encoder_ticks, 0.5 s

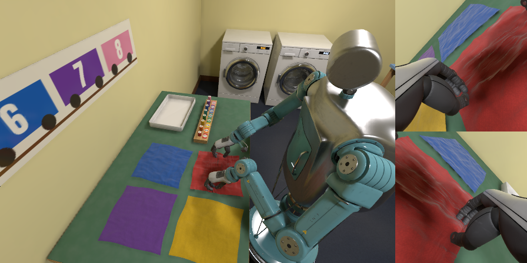R joints 30 21 -52 113 0 -87 55, 455 -85 14, 1 0 -100, 100 1 1, 24, tips 15 30 123, 21 69 125, 4 68 125. L joints 25 23 -46 116 0 -86 50, 453 114 13, 1 0 -100, -100 -1 -1, 3, tips 16 -43 119, 21 -58 122, 4 -64 123. Torso joints 288. Base. Camera 434 641 818, 15 -74 -66, -98 -20 1
2393,2286,1458,3334,2053,1059,2669,24,15,30,123,21,69,125,4,68,125,2338,2308,1528,3364,2051,1072,2621,3,16,-43,119,21,-58,122,4,-64,123,288,0,0,2048

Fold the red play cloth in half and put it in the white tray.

2393,2286,1458,3333,2053,1059,2669,38,14,17,125,21,70,126,4,71,126,2338,2308,1529,3363,2052,1071,2621,38,15,-20,125,21,-72,125,4,-73,126,287,0,0,2048
